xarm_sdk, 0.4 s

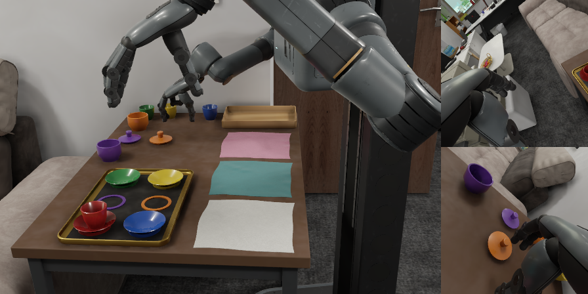R 395 -318 89, -6 -14 -99, 93 -37 0, 72, tips 17 3 124, 28 91 125, 6 91 125, -13 40 67. L 416 442 389, 0 0 -100, -100 0 0, 96, tips 17 13 122, 29 -106 123, 6 -107 125, -18 -107 121. Base. Camera 377 1150 584, -7 -92 -38, -100 9 -4
right.set_servo_cartesian([395.5, -318.3, 89.1, -179.9, 8.6, 68.3])
right.set_gripper_position(635)
right.move_thumb(16.9, 2.7, 123.6)
right.move_index(27.6, 90.9, 124.7)
right.move_middle(5.6, 91.0, 124.7)
right.move_ring(-13.1, 40.4, 66.6)
left.set_servo_cartesian([415.5, 442.2, 388.7, 180.0, -0.1, -90.0])
left.set_gripper_position(850)
left.move_thumb(16.9, 12.7, 121.9)
left.move_index(29.1, -106.0, 123.5)
left.move_middle(5.6, -106.9, 124.6)
left.move_ring(-18.0, -107.0, 121.0)
base.move(0.0, 0.0, 0.0)

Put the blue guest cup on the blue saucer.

right.set_servo_cartesian([351.6, -403.5, 87.9, -179.5, 10.0, 67.7])
right.set_gripper_position(640)
right.move_thumb(16.8, 2.8, 123.6)
right.move_index(27.7, 91.0, 124.7)
right.move_middle(5.6, 91.2, 124.7)
right.move_ring(-13.3, 40.4, 66.7)
left.set_servo_cartesian([415.4, 442.2, 388.7, 180.0, 0.0, -90.0])
